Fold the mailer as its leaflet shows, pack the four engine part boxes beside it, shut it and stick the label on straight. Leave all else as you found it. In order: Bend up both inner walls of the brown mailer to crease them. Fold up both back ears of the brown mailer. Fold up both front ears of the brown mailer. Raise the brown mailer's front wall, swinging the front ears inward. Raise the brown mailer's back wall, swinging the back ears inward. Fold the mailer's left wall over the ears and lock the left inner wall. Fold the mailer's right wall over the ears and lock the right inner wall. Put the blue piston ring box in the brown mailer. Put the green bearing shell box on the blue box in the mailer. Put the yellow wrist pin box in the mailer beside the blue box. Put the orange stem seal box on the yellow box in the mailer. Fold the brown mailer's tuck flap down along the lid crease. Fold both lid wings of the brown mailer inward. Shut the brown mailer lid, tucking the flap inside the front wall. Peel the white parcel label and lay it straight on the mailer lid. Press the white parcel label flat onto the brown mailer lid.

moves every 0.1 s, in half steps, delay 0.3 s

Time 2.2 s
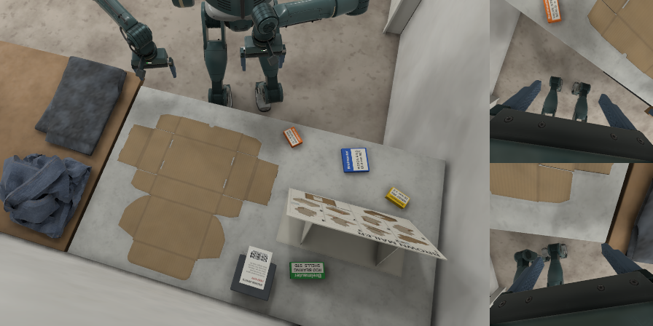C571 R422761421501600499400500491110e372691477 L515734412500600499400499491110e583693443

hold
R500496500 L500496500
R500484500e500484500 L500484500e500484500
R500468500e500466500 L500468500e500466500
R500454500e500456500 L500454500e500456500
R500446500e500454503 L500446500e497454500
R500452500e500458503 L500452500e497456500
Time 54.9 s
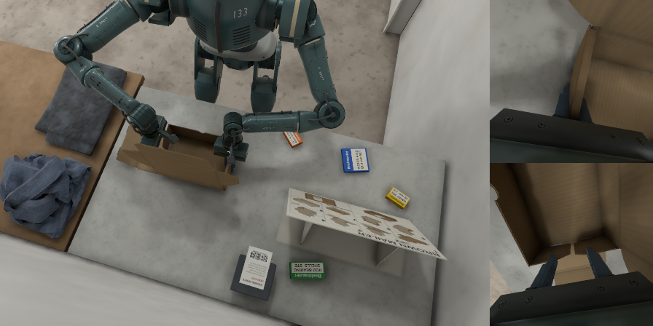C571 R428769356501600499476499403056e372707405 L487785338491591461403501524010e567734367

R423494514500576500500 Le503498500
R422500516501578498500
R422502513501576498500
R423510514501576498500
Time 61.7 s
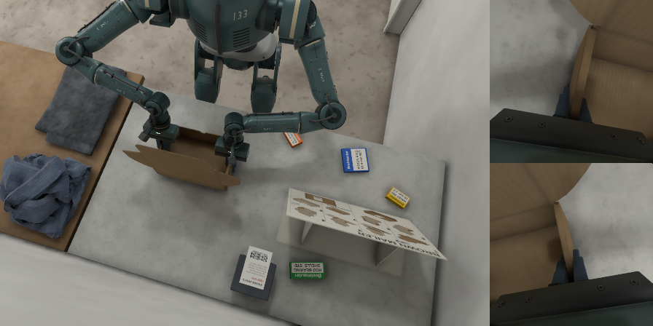C571 R427780353491591460403501525008e368714411 L488784338491592461403501524010e567734366

hold
hold
hold
R500522500503502500508
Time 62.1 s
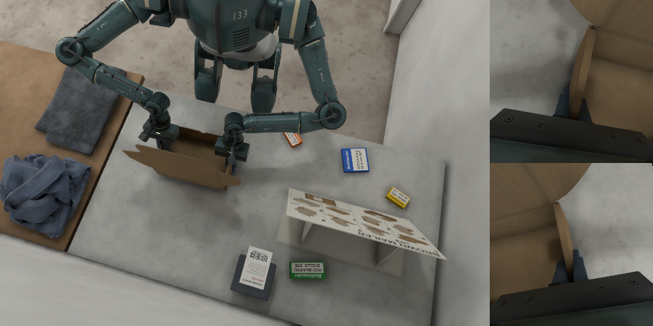C571 R427780353490591460403501525008e368714411 L488784338491592461403501524010e567734366

R503538500
R502558497503502500508e512520491
R502568494e515524491
R502554494502500501508
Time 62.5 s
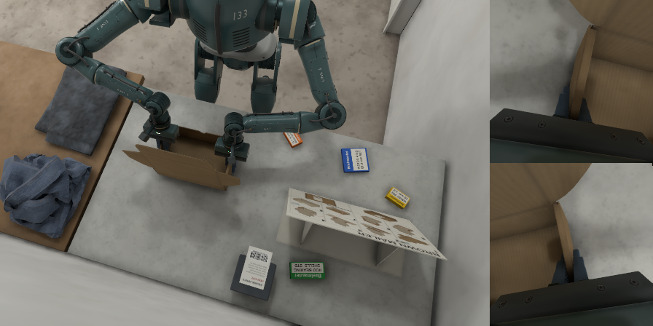C571 R427780353490591460403501525009e369714410 L488784338491592461403501524010e567734366

R499548494499500502500
hold
hold
R501516496496500502515 L491498498498502503516
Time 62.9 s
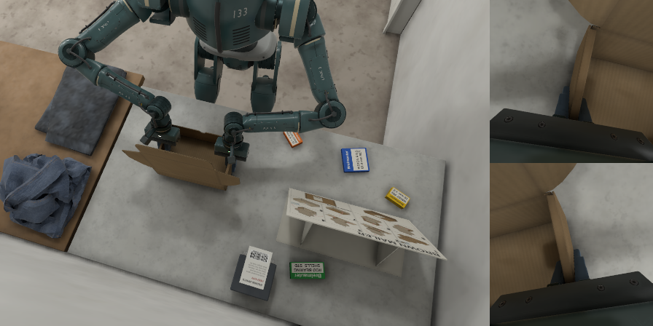C571 R427785353491592461403501525011e370715410 L488784338491592461403501524010e567733366

R502486501499500502500 L488486499500504503500
R502456501502502501500 L490462500503504502500
R499434502504502501500 L499438502507500498500
R499426504508502499500e491456498 L504428505511500496500
